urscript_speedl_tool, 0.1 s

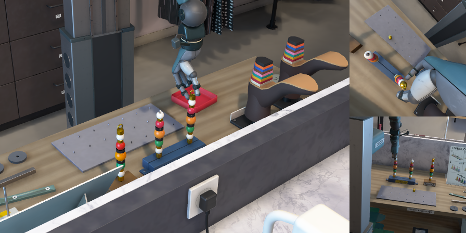R 83 851 1451, 38 80 -46, -51 60 62, 22, tips 16 22 124, 15 74 125, 7 44 69. Base. Camera 1048, 2 54 84, 100 -4 0

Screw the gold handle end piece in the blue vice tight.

speedl(in_tool([-0.001, 0.002, 0.003, -0.01, -0.36, -0.49]), a=5)
rq_move(203)
set_thumb([0.000, 0.000, 0.000])
set_index([0.000, 0.000, 0.000])
set_middle([0.004, -0.003, 0.009])
set_base([0.000, 0.000, 0.00])
